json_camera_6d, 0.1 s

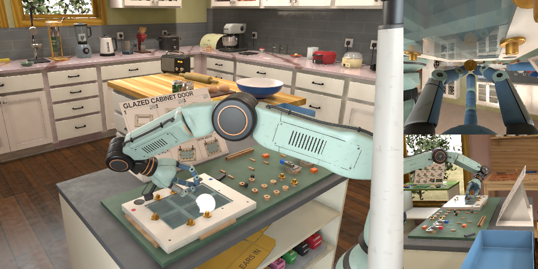R -23 154 1030, 79 40 46, -5 -71 70, 7, tips 0 -14 146, 11 6 147, -7 5 144. Base. Camera 586, 0 -94 -35
{"arm": {"position": [-0.023, 0.154, 1.030], "rotation": [-0.605, 0.575, 0.550, -0.045, -0.715, 0.698], "gripper": 0.007, "thumb": [0.000, -0.014, 0.146], "index": [0.011, 0.006, 0.147], "middle": [-0.007, 0.005, 0.144]}, "base": [0.000, 0.000, 0.000]}

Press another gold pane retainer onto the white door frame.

{"arm": {"position": [-0.023, 0.154, 1.030], "rotation": [-0.605, 0.575, 0.550, -0.045, -0.715, 0.698], "gripper": 0.012, "thumb": [0.000, -0.017, 0.146], "index": [0.014, 0.008, 0.147], "middle": [-0.010, 0.007, 0.144]}, "base": [0.000, 0.000, 0.000]}
